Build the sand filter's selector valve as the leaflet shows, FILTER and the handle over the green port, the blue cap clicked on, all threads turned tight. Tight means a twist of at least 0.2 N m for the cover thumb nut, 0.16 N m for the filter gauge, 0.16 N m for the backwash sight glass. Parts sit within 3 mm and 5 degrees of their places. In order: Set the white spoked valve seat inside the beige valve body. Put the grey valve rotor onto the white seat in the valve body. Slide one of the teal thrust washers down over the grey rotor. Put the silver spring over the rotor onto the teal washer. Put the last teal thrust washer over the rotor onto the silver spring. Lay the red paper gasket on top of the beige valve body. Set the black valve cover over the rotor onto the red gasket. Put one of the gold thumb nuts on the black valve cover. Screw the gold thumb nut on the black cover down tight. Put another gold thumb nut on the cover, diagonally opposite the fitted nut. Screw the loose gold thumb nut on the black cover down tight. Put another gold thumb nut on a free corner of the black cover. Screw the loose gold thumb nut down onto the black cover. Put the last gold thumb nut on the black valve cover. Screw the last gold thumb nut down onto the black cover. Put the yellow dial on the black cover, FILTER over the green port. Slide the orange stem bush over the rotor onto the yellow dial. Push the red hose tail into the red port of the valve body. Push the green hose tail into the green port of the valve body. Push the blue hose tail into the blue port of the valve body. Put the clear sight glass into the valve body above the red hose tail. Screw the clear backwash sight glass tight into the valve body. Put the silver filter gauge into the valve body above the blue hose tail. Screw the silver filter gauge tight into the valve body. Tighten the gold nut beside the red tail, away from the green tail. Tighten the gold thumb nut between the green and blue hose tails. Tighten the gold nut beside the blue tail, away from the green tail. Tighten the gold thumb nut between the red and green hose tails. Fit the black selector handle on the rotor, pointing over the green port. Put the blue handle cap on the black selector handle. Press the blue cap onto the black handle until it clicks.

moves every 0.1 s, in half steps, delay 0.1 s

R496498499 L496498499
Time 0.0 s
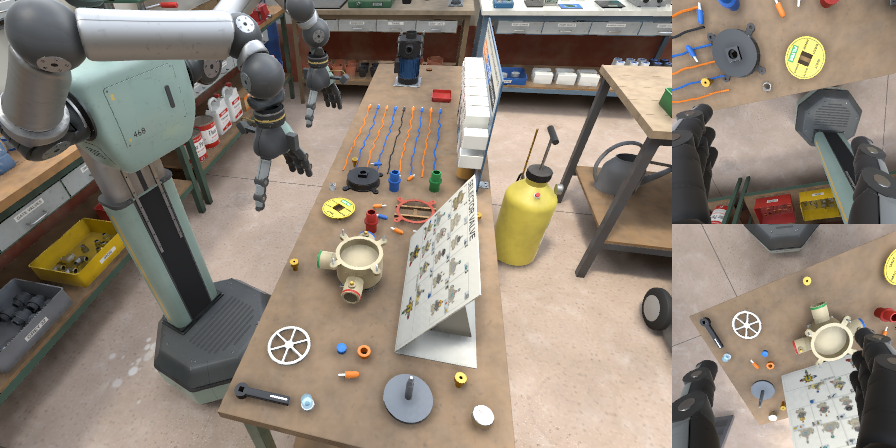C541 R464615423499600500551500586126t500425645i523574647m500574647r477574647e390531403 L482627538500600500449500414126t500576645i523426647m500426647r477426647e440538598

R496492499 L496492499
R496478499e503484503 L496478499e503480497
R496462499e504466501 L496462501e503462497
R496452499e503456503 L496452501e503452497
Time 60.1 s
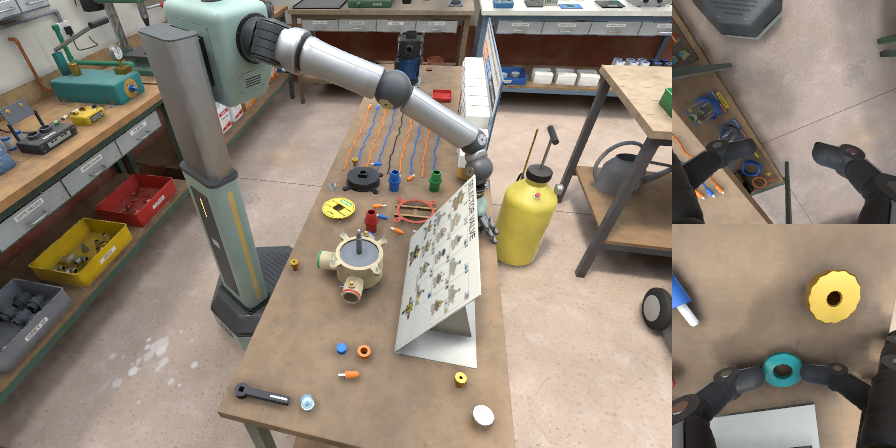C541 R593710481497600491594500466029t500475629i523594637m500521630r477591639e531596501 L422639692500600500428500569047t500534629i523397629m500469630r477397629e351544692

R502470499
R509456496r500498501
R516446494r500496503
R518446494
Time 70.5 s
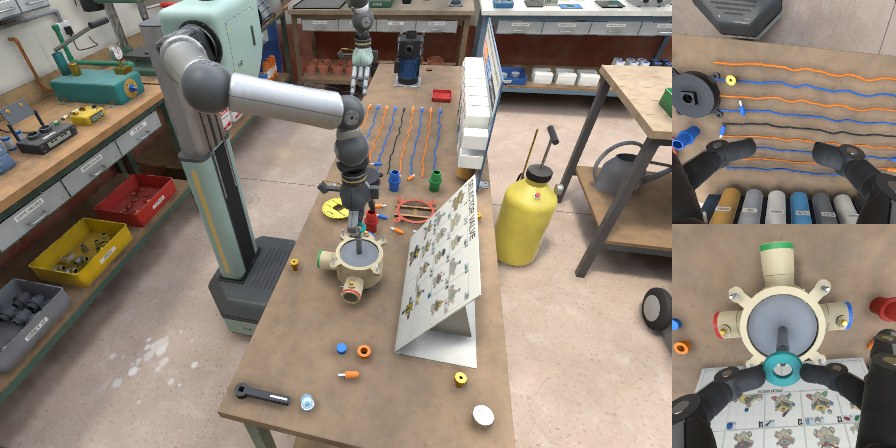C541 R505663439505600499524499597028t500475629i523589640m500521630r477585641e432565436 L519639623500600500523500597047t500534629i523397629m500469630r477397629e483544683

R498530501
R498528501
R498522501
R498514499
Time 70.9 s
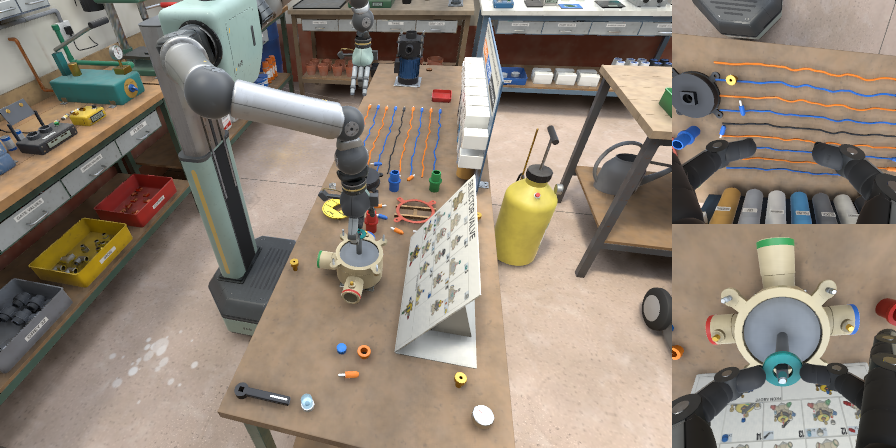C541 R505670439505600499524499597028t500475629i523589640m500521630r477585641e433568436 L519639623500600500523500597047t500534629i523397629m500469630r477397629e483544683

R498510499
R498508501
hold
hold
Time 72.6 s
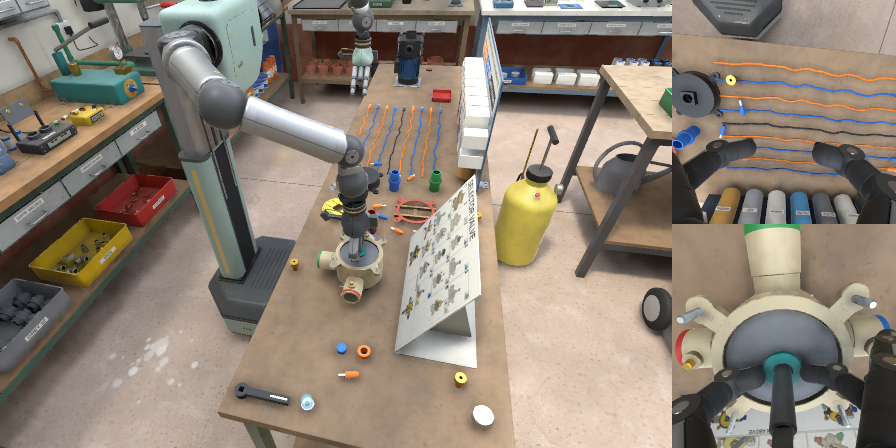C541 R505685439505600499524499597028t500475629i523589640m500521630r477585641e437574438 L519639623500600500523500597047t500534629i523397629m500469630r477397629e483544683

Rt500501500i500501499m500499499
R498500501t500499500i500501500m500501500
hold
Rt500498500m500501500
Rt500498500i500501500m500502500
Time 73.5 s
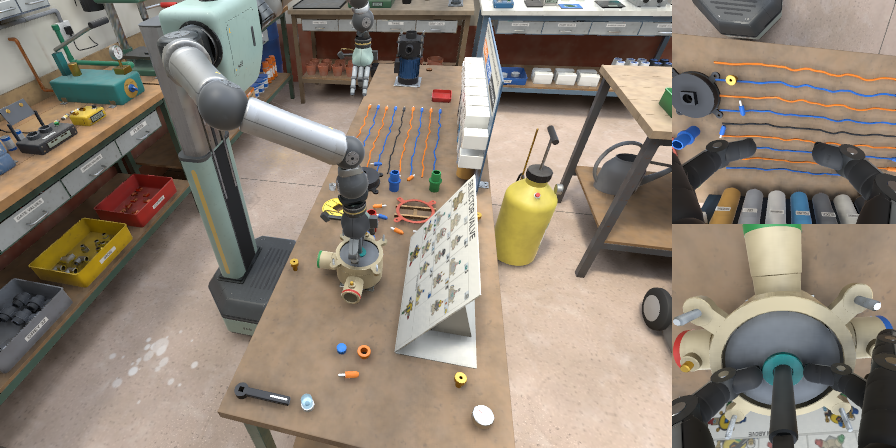C541 R505686439505600499524499597036t500472629i523589640m500525630r477587641e437575438 L519639623500600500523500597047t500534629i523397629m500469630r477397629e483544683

Ri500511491
Rr500507494
Ri500508493r500505496
Ri500505496
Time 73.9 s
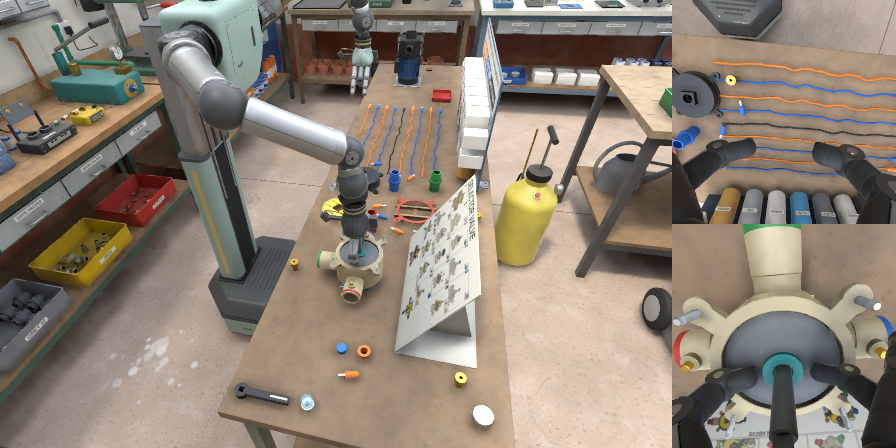C541 R505686439505600499524499597044t500468629i523598633m500530630r477599632e437575438 L519639623500600500523500597047t500534629i523397629m500469630r477397629e483544683

hold
hold
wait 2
R498480501
R498460501
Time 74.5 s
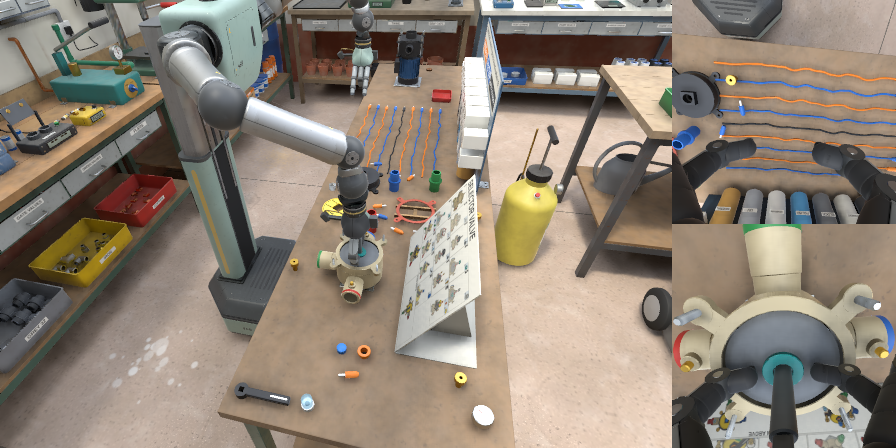C541 R505686439505600499524499597045t500468629i523603629m500530630r477603629e437575438 L519639623500600500523500597047t500534629i523397629m500469630r477397629e483544683

R498440501
R498428501
R496424501
R496424501
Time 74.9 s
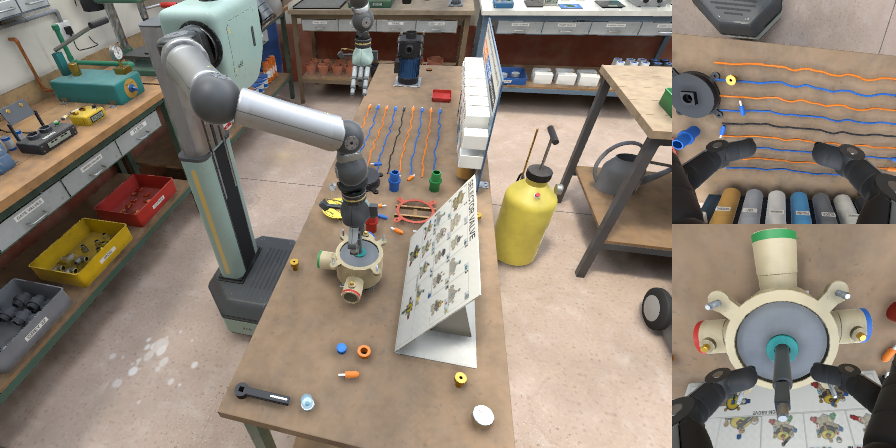C541 R505675439505600499524499597045t500468629i523603629m500530630r477603629e434570436 L519639623500600500523500597047t500534629i523397629m500469630r477397629e483544683

R498422499
R498430501e496466501
R498456501
R498484501
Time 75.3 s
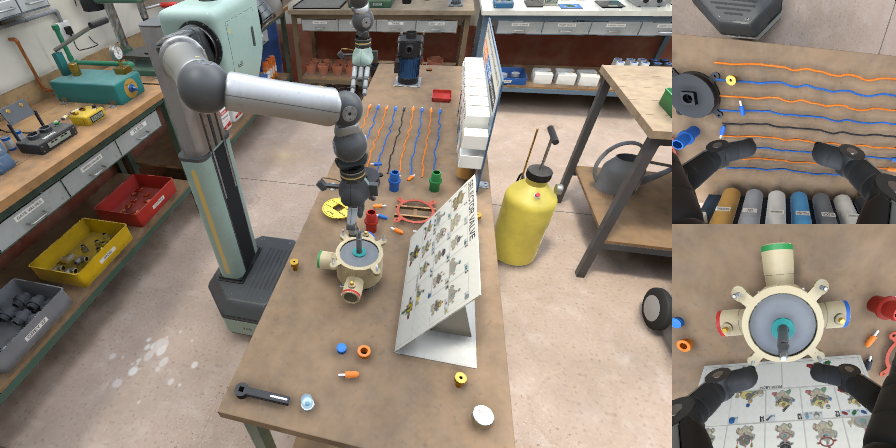C541 R505659439506600499524499597045t500468629i523603629m500530630r477603629e431563435 L519639623500600500523500597047t500534629i523397629m500469630r477397629e483544683

hold
hold
Rm500500501
Rt500496506m500505506
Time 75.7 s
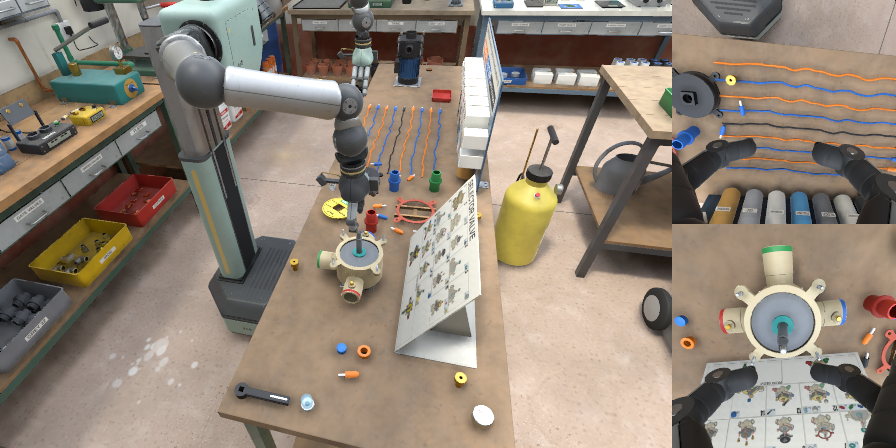C541 R505657439505600499524499597045t500468629i523603629m500530630r477603629e431562435 L519639623500600500523500597047t500534629i523397629m500469630r477397629e483544683

Rt500484513m500518514
Rt500466517m500534516
Rt500466512m500537510
Rt500470504m500527503
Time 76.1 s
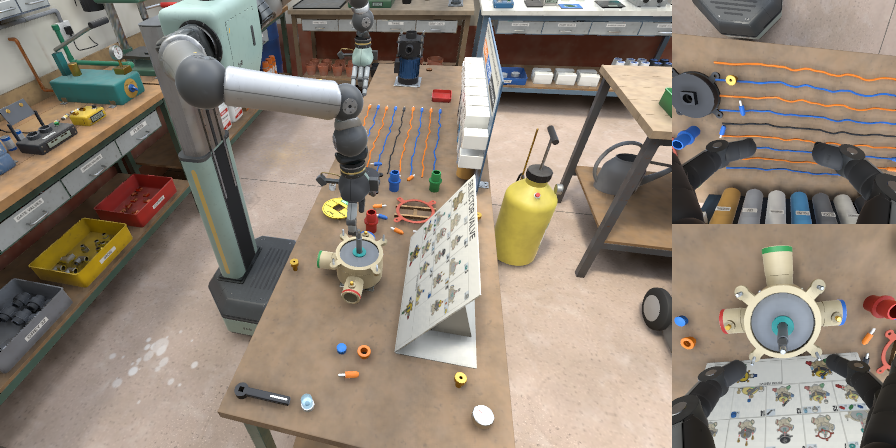C541 R505657439505600499524499597089t500448644i523603629m500555646r477603629e431562435 L519639623500600500523500597047t500534629i523397629m500469630r477397629e483544683

Rt500483499
hold
hold
R481498526500498500500t500502500m500498500
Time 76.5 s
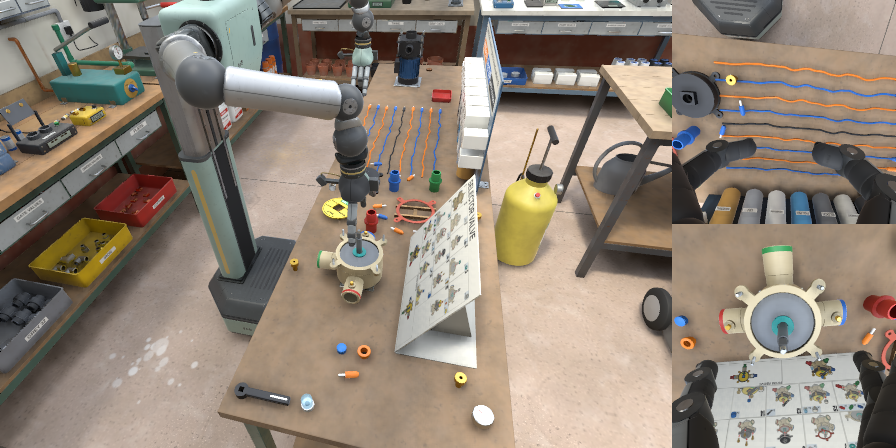C541 R505657439505600499524499597126t500425645i523603629m500575646r477603629e431562435 L519639623500600500523500597047t500534629i523397629m500469630r477397629e483544683

R465498555500496500500t500506500m500494500
R451498576500496500500t500509500m500491500
R444498589499496502500t500510500m500490500
R443498593499494502500t500510500m500490500
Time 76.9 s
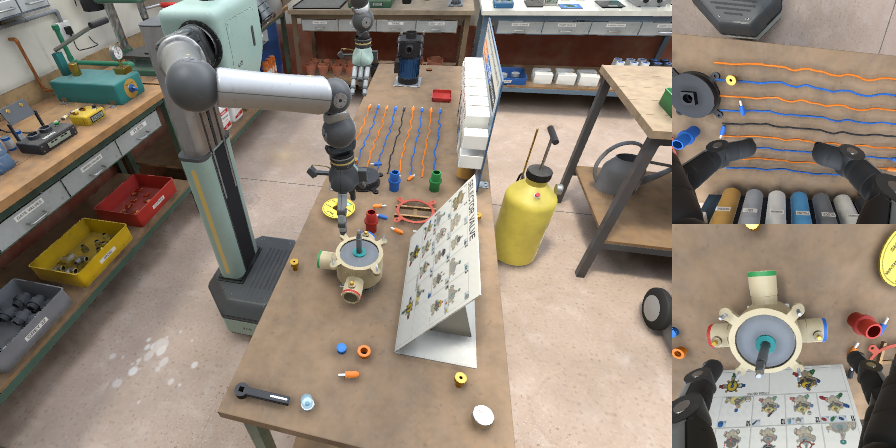C541 R497657451505600499522500598118t500432646i523603629m500567647r477603629e427562434 L519639623500600500523500597047t500534629i523397629m500469630r477397629e483544683

R447500594499494502500t500508500m500489500e500496500
R454500598501494502500t500507500m500489500e513492505
R465498603501494502500t500506499m500489500
R485498606501494502500t500506499m500489500e557482527
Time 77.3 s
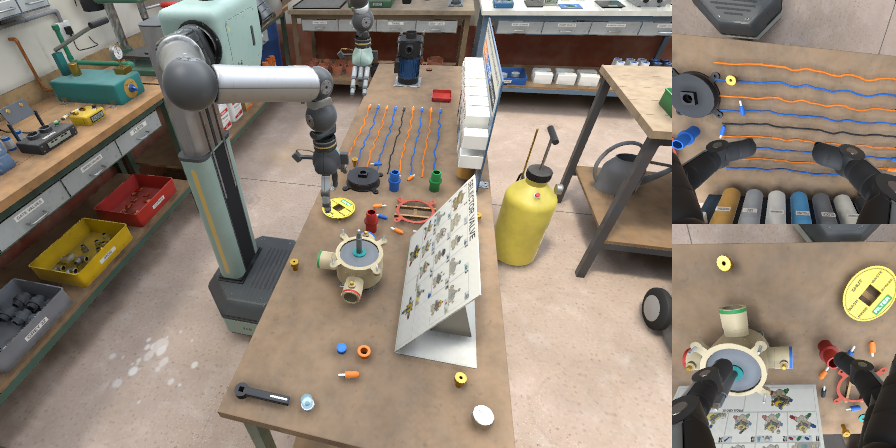C541 R487657471504600499518500598096t500441646i523603629m500554647r477603629e426562433 L519639623500600500523500597047t500534629i523397629m500469630r477397629e483544683

R502498606501494502500t500506499m500489500e578474543
R516500605501494502500t500507500m500488500e587480554
R525506604501494502500t500508500m500488500e590492560
R523516603501494502500t500509500m500488500
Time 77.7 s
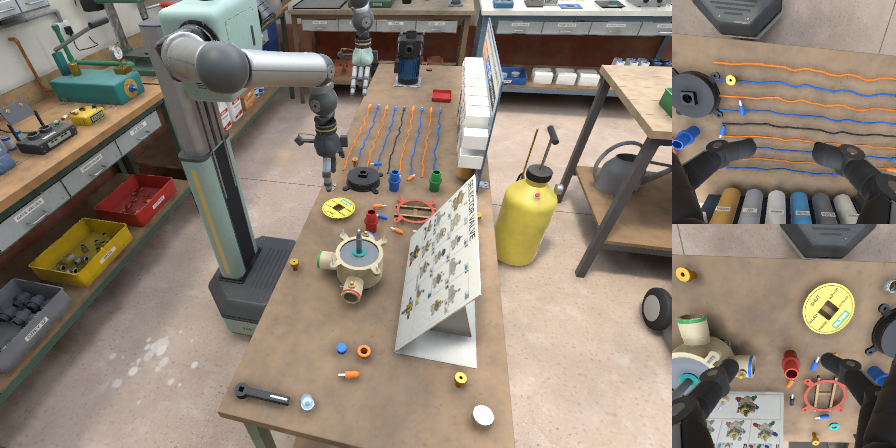C541 R488657494502600499513500599076t500447645i523603629m500541647r477603629e440557441 L519640623500600500523500597047t500534629i523397629m500469630r477397629e483544683

R515526601500494500500t500509500m500489500
R504538596500494500500t500509500m500495500
R494548594502494501500t500509500m500496500
R490556588502494501500t500509500e559536567
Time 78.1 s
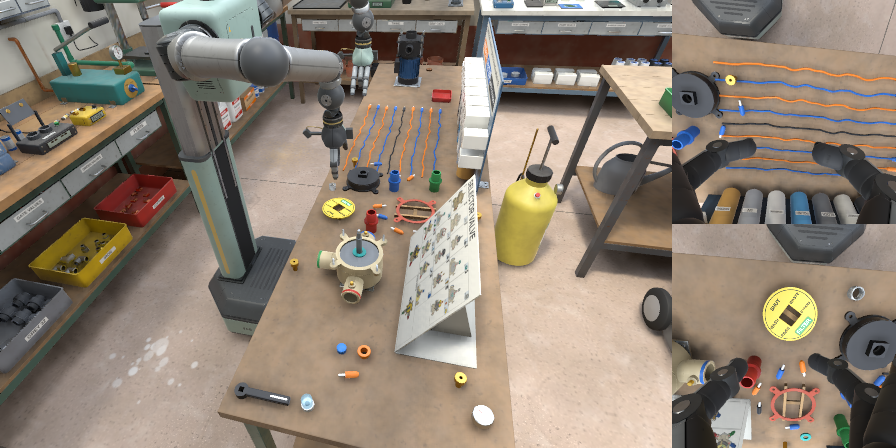C541 R491664516501600499509501600057t500457645i523603629m500531647r477603629e458560456 L519639623500600500523500597047t500534629i523397629m500469630r477397629e483544683

R486560585500494500500t500510500
R484562585500494500500t500504499m500493498
R482562584501494502500t500517496i500498502m500473491r500498502
R484558578502494501500t500502500i500500499m500501500r500500499
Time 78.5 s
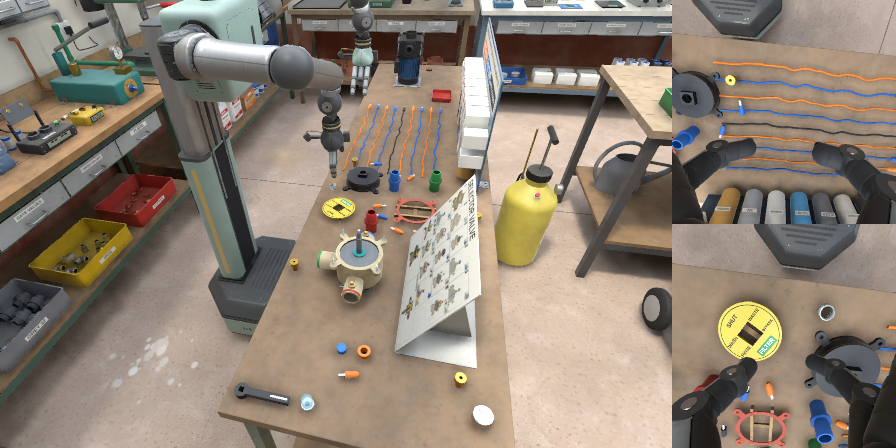C541 R488678535500600499504501600044t500465645i523603629m500527646r477602629e470569471 L519639623500600500523500597047t500534629i523397629m500469630r477397629e483544683

R486554571500494500500t500501500m500504501
R489548557t500498501m500515504
R491544543502498501500i500504496r500504496
R494538523i500504496m500504501r500504496
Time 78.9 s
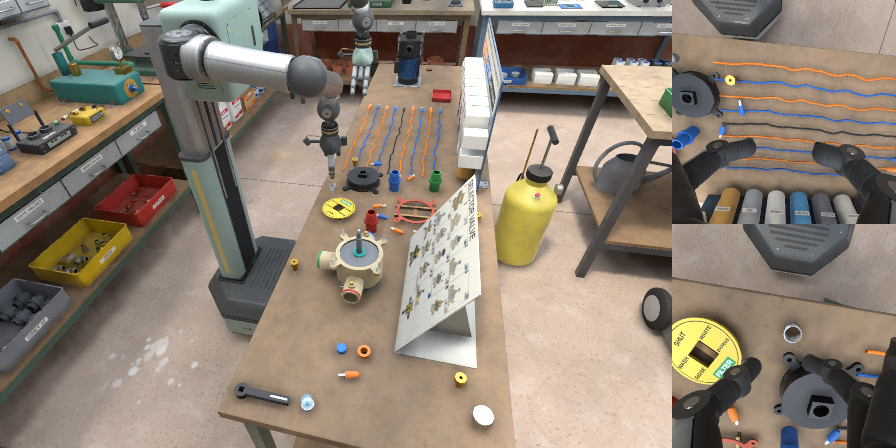C541 R486689550499600499501501600040t500469644i523599632m500527646r477599632e476580486 L519639623500600500523500597047t500534629i523397629m500469630r477397629e483544683

R496534507i500504496r500504496
R498520501i500504496r500504496
Ri500504496r500504496
Ri500504496r500504496
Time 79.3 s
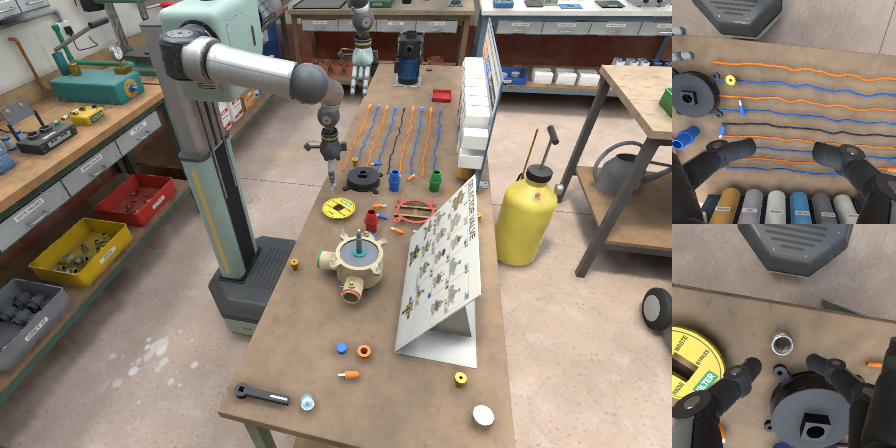C541 R485695552499600500501500600042t500469644i523599632m500529647r477599632e477585489 L519639623500600500523500597047t500534629i523397629m500469630r477397629e483544683

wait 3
R499498496i500504496r500504496
hold
R497498495
R497498497i500504496r500504496
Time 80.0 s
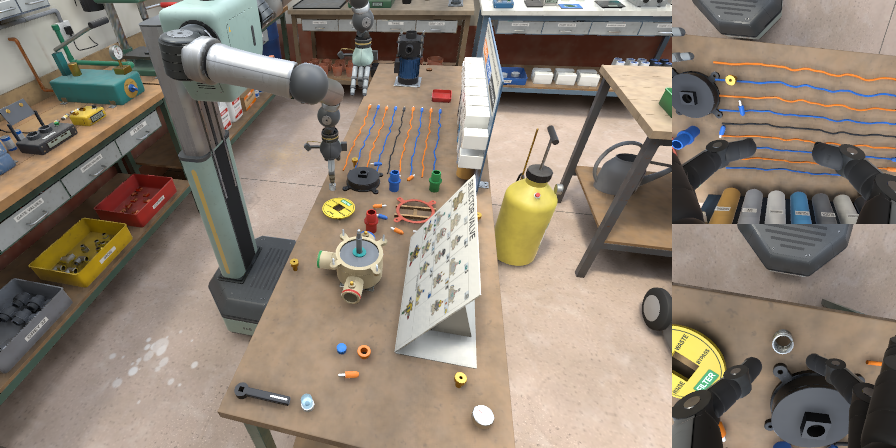C541 R486695552499600500501500600042t500469644i523599633m500529647r477598633e477585489 L519639623500600500523500597047t500534629i523397629m500469630r477397629e483544683

hold
hold
R496518499i500504496r500504496
R496538499
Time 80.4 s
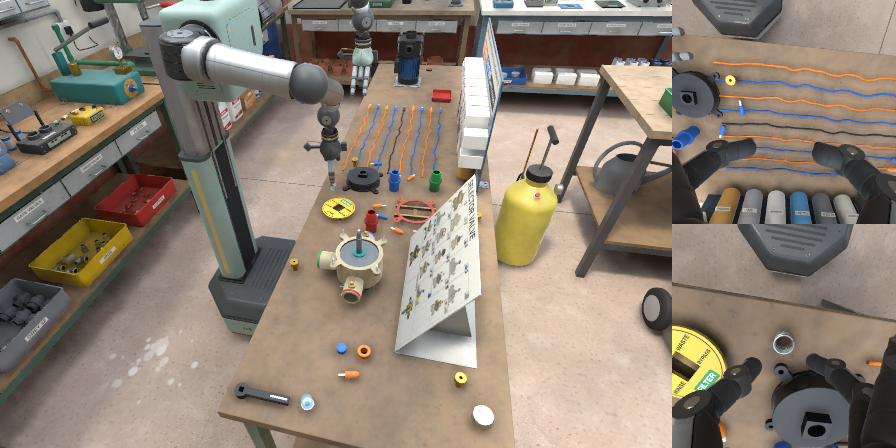C541 R486695552499600500501500600042t500469644i523598633m500529647r477598633e477585489 L519639623500600500523500597047t500534629i523397629m500469630r477397629e483544683

R496546499
R496542499
R496530499i500504496r500504496
R496516499
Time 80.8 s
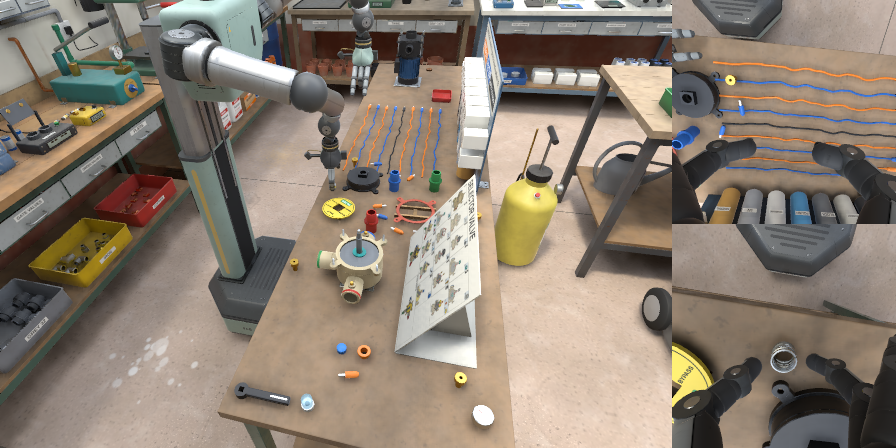C541 R485705552499600500501500600042t500469644i523598633m500529647r477598633e476591490 L519639623500600500523500597047t500534629i523397629m500469630r477397629e483544683

R496506499
Ri500506494r500507494
hold
Rt500501501i500505496m500498500r500504496
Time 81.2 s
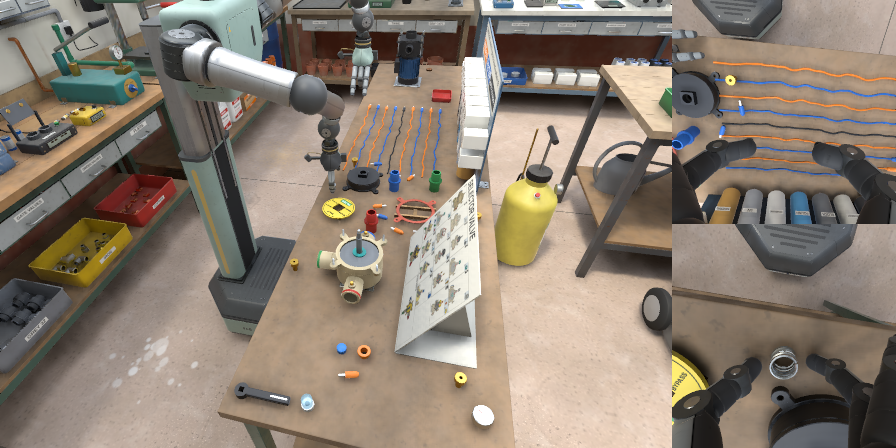C541 R485706552499600500501500600042t500469644i523598633m500529647r477600632e476593491 L519639623500600500523500597047t500534629i523397629m500469630r477397629e483544683

R498500499t500504501m500494500
Rt500508500m500491500
Rt500511500m500489500
Rt500506500m500495500
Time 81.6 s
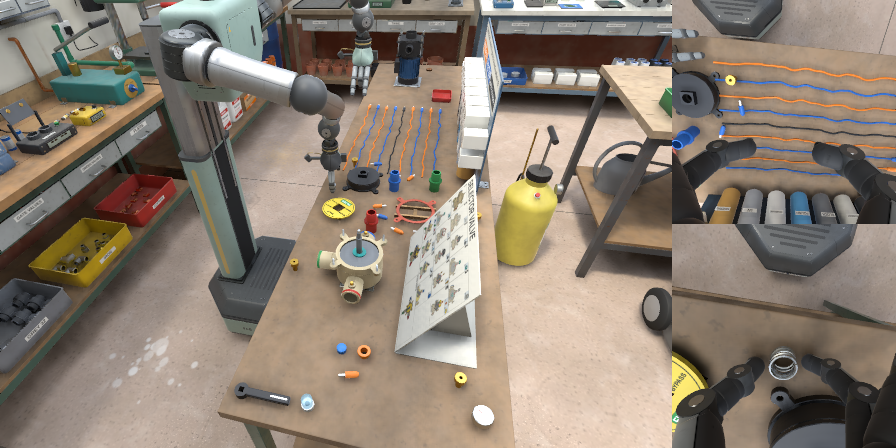C541 R485707552499600500501500600032t500473645i523602630m500523647r477599633e476593491 L519639623500600500523500597047t500534629i523397629m500469630r477397629e483544683

Rt500505500m500495500
Rm500496499
Rt500506498i500498502m500489496r500503498
Rt500511496i500495505m500482493r500499501
Rt500513495i500493506m500480492r500496503
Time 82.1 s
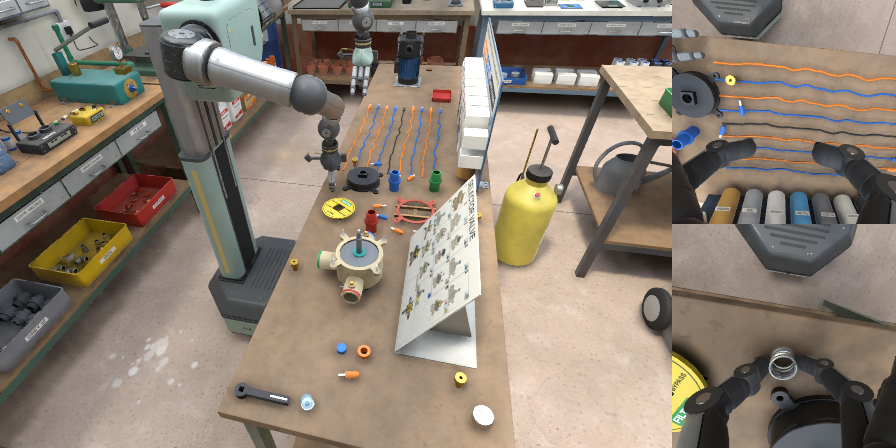C541 R485707552499600500501500600022t500478645i523602630m500518647r477599633e476593491 L519639623500600500523500597047t500534629i523397629m500469630r477397629e483544683

Rt500513495i500493506r500493506
Ri500494505r500493505
Ri500494505r500494504
Ri500494504
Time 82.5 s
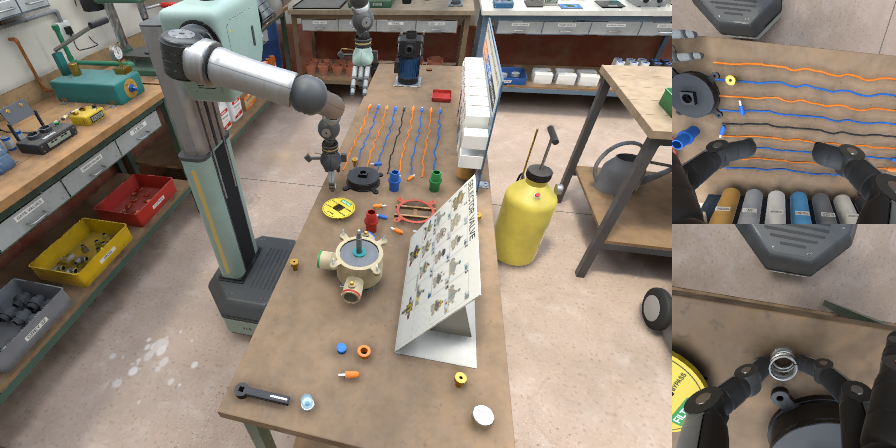C541 R485707552499600500501500600020t500479645i523594636m500517646r477591638e476593491 L519639623500600500523500597047t500534629i523397629m500469630r477397629e483544683

hold
Ri500497502r500502498
Ri500496503
hold
Ri500498501
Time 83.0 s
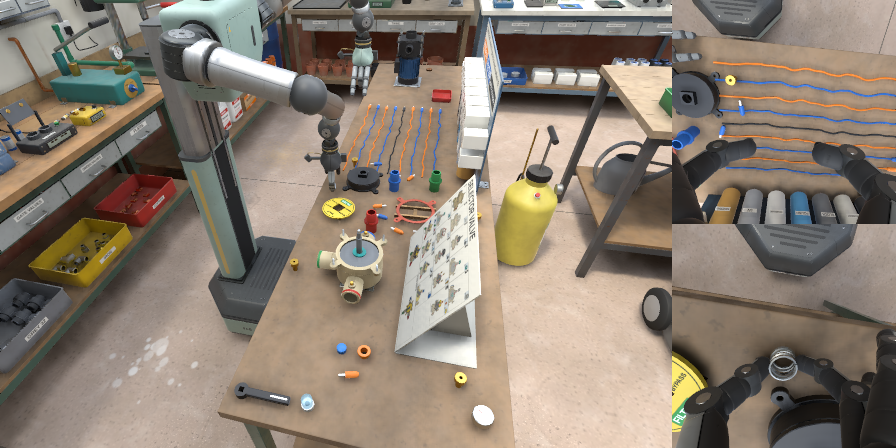C541 R485707552499600500501500600020t500479645i523589640m500517646r477584643e476593491 L519639623500600500523500597047t500534629i523397629m500469630r477397629e483544683

Ri500501499
R499496498
R499486498
R498474499
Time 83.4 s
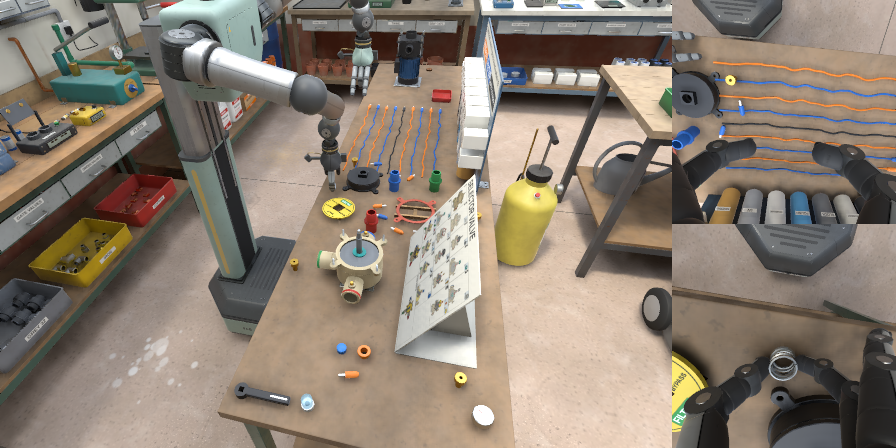C541 R485706552499600500501500600020t500479645i523584643m500517646r477584643e476593491 L519639623500600500523500597047t500534629i523397629m500469630r477397629e483544683

R496460499
R496450499
R498444499
R496448499
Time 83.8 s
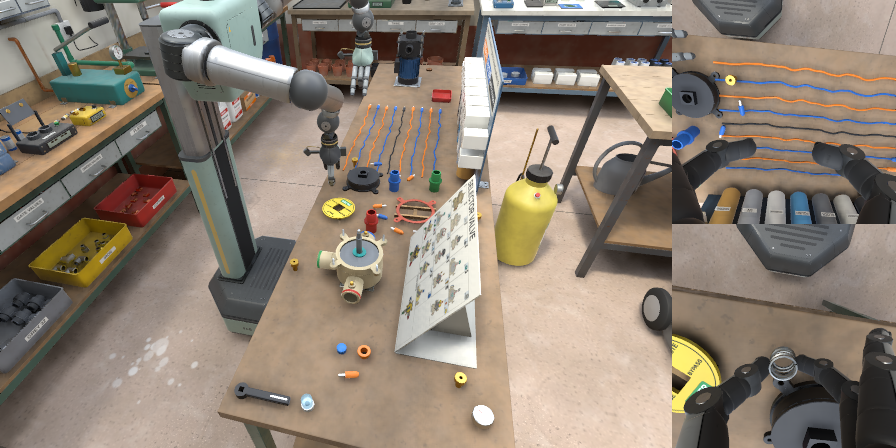C541 R485699552499600500500500600020t500479645i523584643m500517646r477584643e476588489 L519639623500600500523500597047t500534629i523397629m500469630r477397629e483544683

R498466499
hold
hold
hold
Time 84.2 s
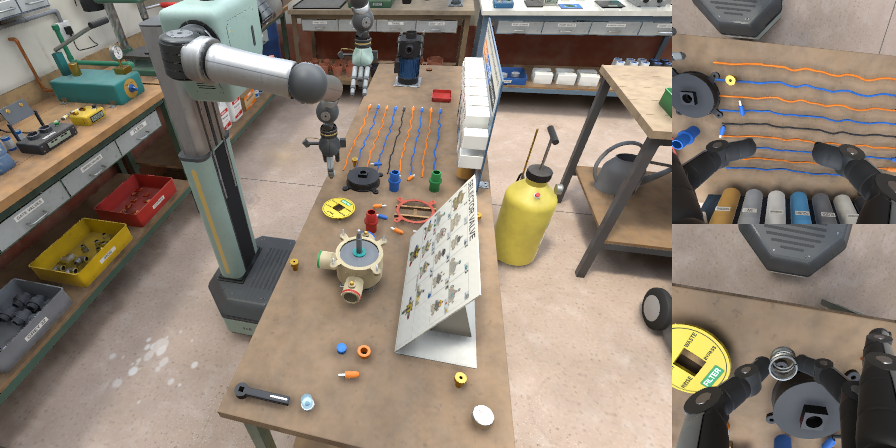C541 R485691552499600500501500600020t500479645i523584643m500517646r477584643e476584488 L519639623500600500523500597047t500534629i523397629m500469630r477397629e483544683

hold
R502486468e494482476
R508474436500504500500
R512466412500506500500
R513462400500506500500
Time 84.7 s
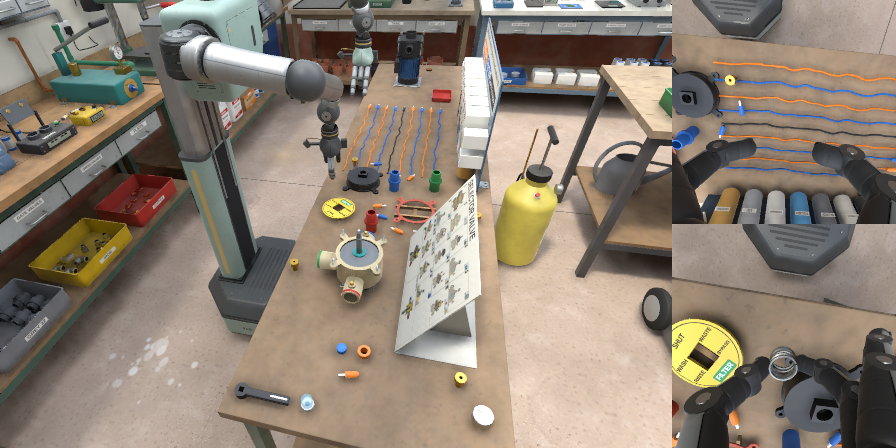C541 R486689546499600500502500600020t500479645i523584643m500517646r477584643e475581482 L519640623500600500523500597047t500534629i523397629m500469630r477397629e483544683

R514460396501506498500
R514460398500506500500e454460424
R516460399500506500500e450460429
R516458399500506500500e447462435
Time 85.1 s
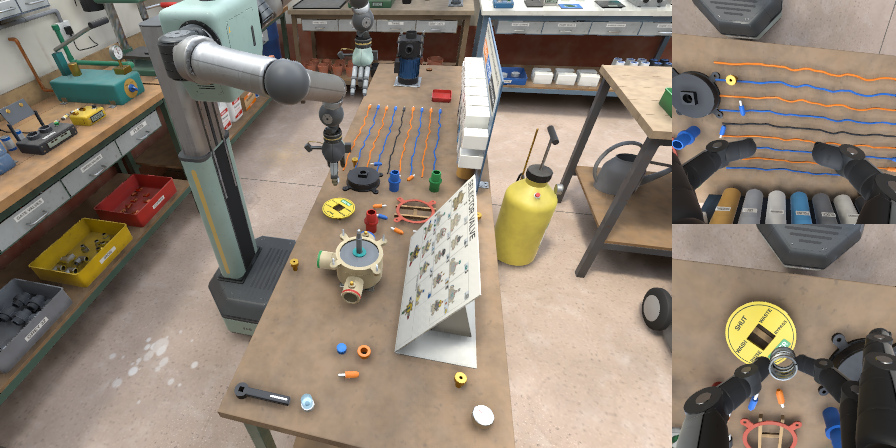C541 R490681524499600500506500600020t500479645i523584643m500517646r477584643e466573464 L519639623500600500523500597047t500534629i523397629m500469630r477397629e483544683

R514460398498506499500
R516460397498508499500
R516460397500508500500
R516460397500506500500
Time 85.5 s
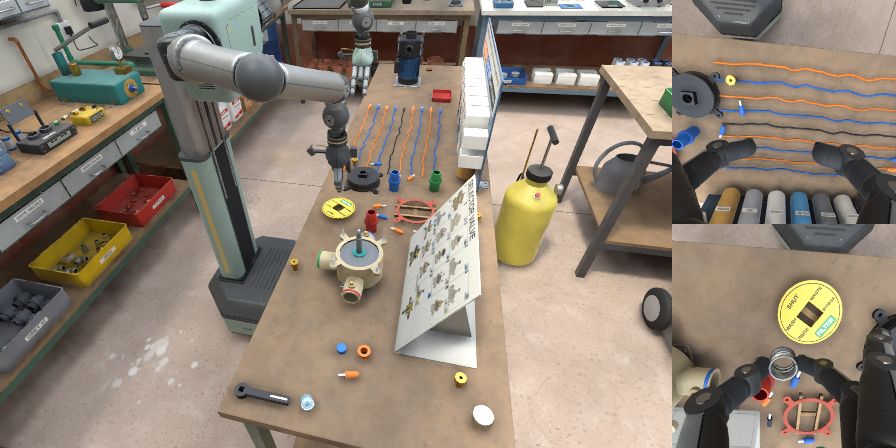C541 R494672501500600500511500599020t500479645i523584643m500517646r477584643e453566450 L519639623500600500523500597047t500534629i523397629m500469630r477397629e483544683

R516460397498506499500
R516460399498506499500e458478472
R516458397500506500500e460476477
R518460399500506500500e469482484
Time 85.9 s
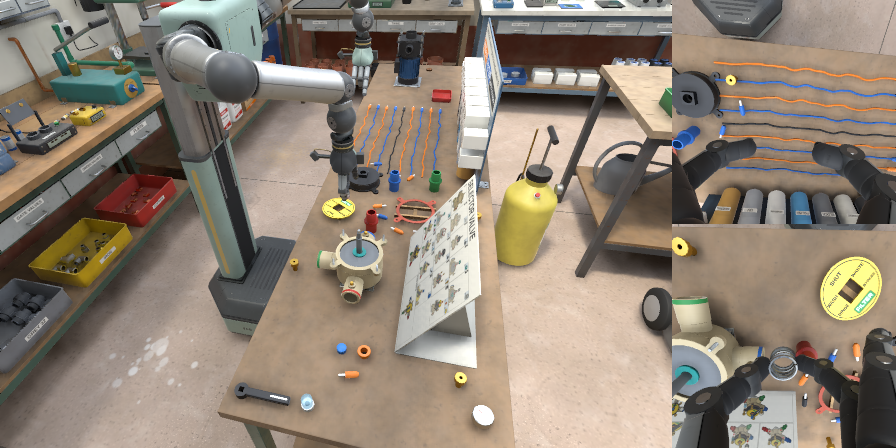C541 R498664479500600500516500599020t500479645i523584643m500517646r477584643e442562442 L519639623500600500523500597047t500534629i523397629m500469630r477397629e483544683

R518460399498508499500e474486487
R516460399498508499500e485486494
R515464403498506499500
R513470408498506499500
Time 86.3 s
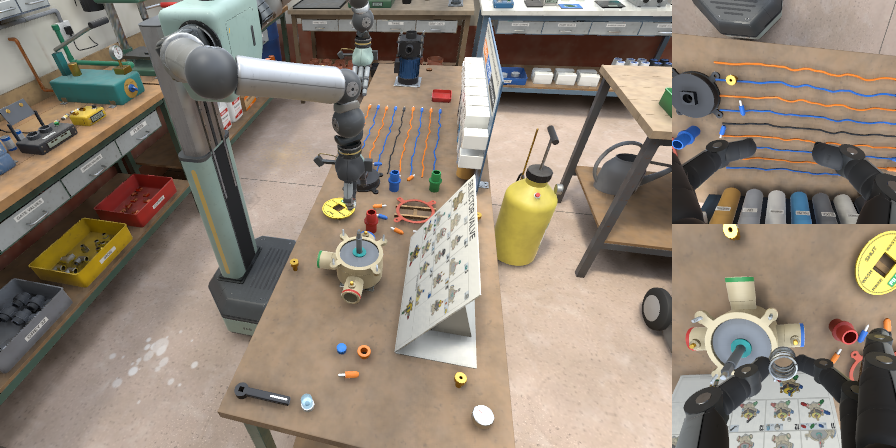C541 R502656457500600500521500598020t500479645i523584643m500517646r477584643e435558438 L519639623500600500523500597047t500534629i523397629m500469630r477397629e483544683

R511486424
R508504444498502499500
R504520470
R501526490
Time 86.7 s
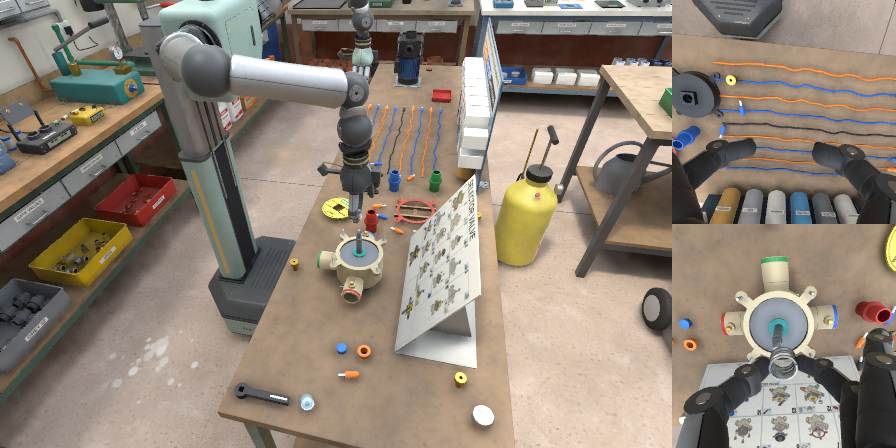C541 R505653440500600500524500597020t500479645i523584643m500517646r477584643e434558438 L519639623500600500523500597047t500534629i523397629m500469630r477397629e483544683

R499518502
hold
hold
hold
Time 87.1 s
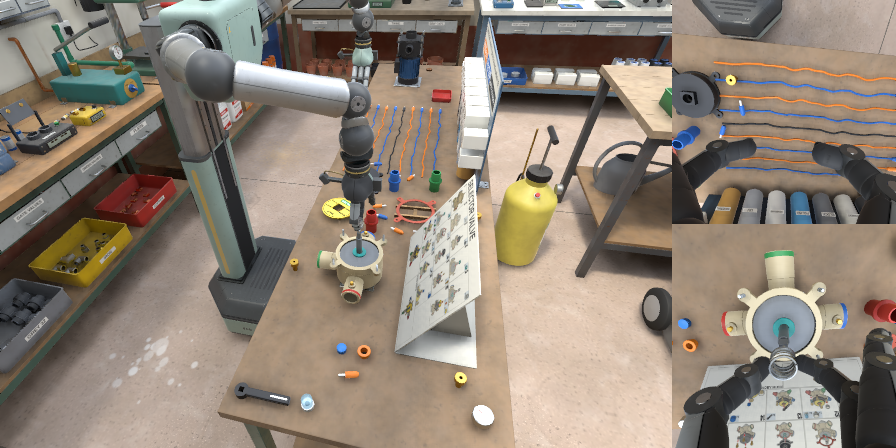C541 R505657439500600499524501597020t500479645i523584643m500517646r477584643e435560438 L519639623500600500523500597047t500534629i523397629m500469630r477397629e483544683

hold
hold
hold
R497498503
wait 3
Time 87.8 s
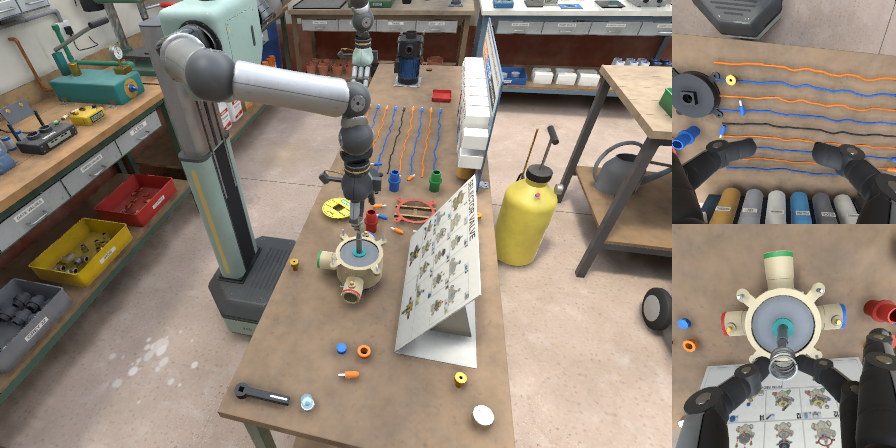C541 R505657439500600499524501597020t500479645i523584643m500517646r477584643e435560438 L519639623500600500523500597047t500534629i523397629m500469630r477397629e483544683

R498506499
R501514498502500501500
R501522498
R498528499
R496532501
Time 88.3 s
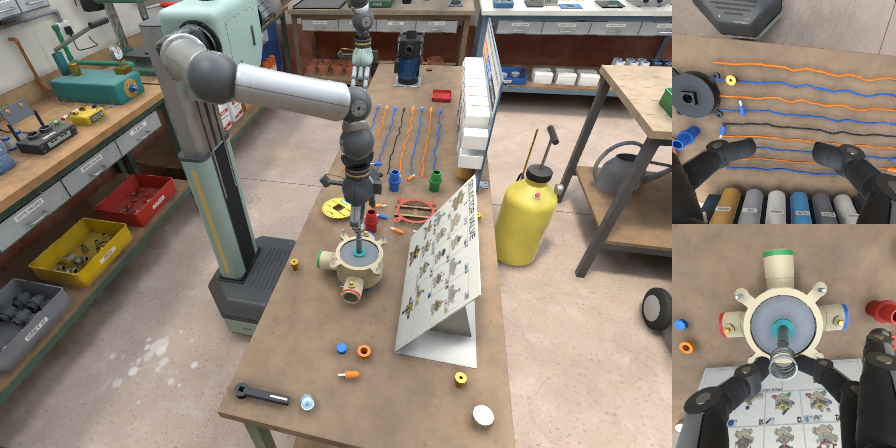C541 R506660439500600500524500597020t500479645i523584643m500517646r477584643e436561438 L519639623500600500523500597047t500534629i523397629m500469630r477397629e483544683

R498528501
R498518501
R498510501
R498506501e513500507
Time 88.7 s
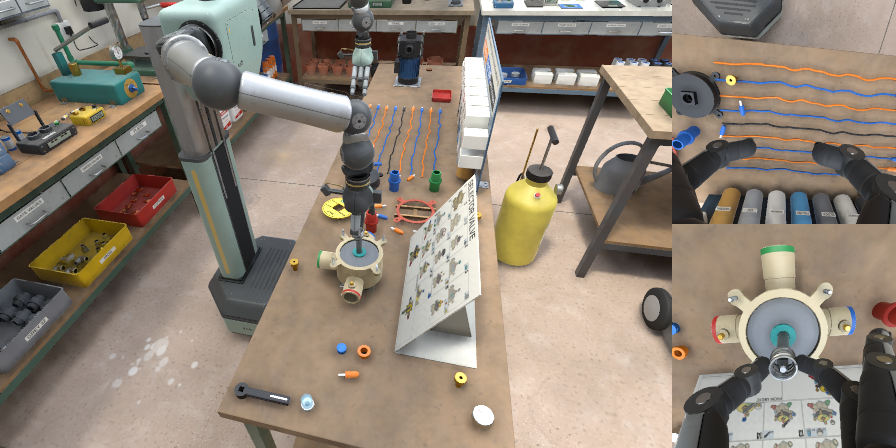C541 R506666439500600500524500597020t500479645i523584643m500517646r477584643e437564438 L519639623500600500523500597047t500534629i523397629m500469630r477397629e483544683

R498506501
R498504501
R498504501
R498502499
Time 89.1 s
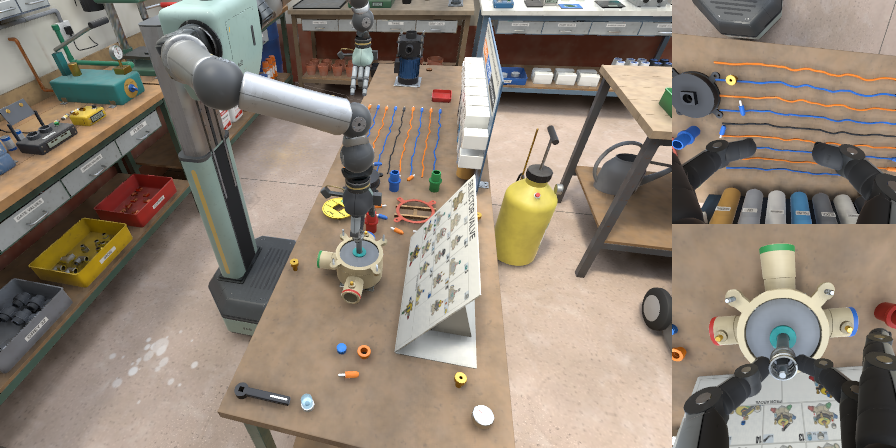C541 R505668439500600500524500597020t500479645i523584643m500517646r477584643e438564439 L519639623500600500523500597047t500534629i523397629m500469630r477397629e483544683

hold
hold
R498498501
R498500501
R498512501
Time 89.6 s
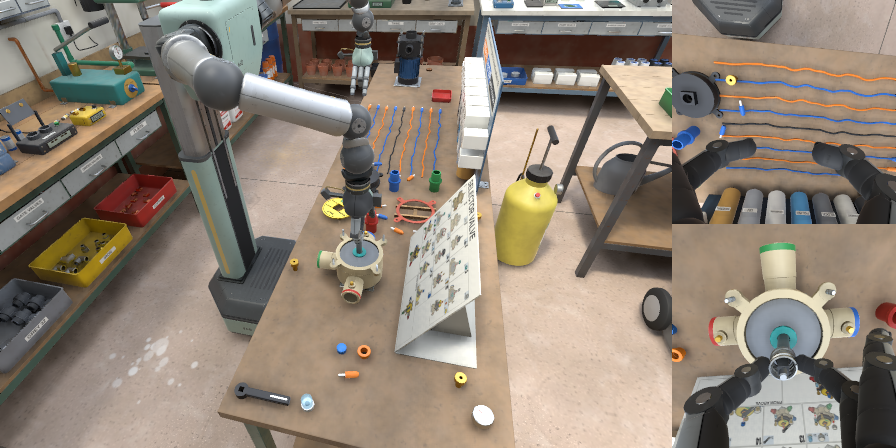C541 R506668439500600500524500597020t500479645i523584643m500517646r477584643e438564439 L519639623500600500523500597047t500534629i523397629m500469630r477397629e483544683

R498524501
R498530501
R498528501
R498530501
